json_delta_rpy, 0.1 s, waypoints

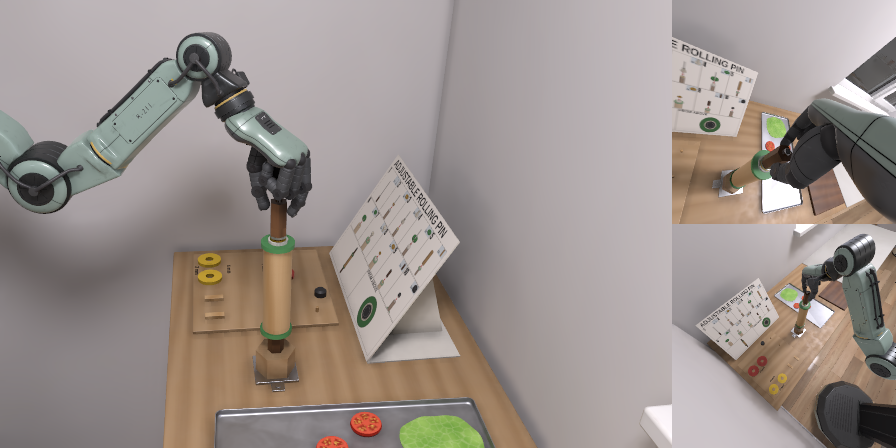R 667 -380 1150, -1 0 -100, 61 -79 0, 18, tips 19 31 149, 20 81 150, 8 54 76, -13 52 67. Camera 192 -1276 1643, 49 74 -46, 85 -52 6

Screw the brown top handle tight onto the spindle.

{"arm": {"position": {"x": 0.3, "y": -1.2, "z": -0.6}, "rotation": {"roll": 0.3, "pitch": -0.8, "yaw": 26.2}, "grip": 0.08, "thumb": {"thumb_x": 0.0, "thumb_y": 6.2, "thumb_z": 0.0}, "index": {"index_x": 0.4, "index_y": -5.1, "index_z": 0.0}, "middle": {"middle_x": 0.0, "middle_y": -1.0, "middle_z": 14.0}, "ring": {"ring_x": 0.0, "ring_y": -4.0, "ring_z": 13.0}}}
